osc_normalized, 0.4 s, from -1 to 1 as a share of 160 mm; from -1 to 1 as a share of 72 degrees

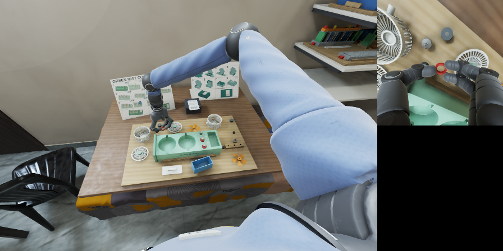R 806 -57 864, 1 -2 -100, 35 -94 2, 16, tips 0 -20 158, 15 18 160, -15 18 160. Base. Head -18 47. Camera 135 -28 1593, 65 -21 -73, -30 -95 0

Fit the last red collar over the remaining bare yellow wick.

[-0.267, -0.437, 0.249, -0.028, -0.006, -0.081, 0.99, 0.000, 0.000, 0.000, 0.000, 0.000, 0.000, 0.000, 0.000, 0.000, 0.000, 0.000, 0.000, 0.000, 0.000]
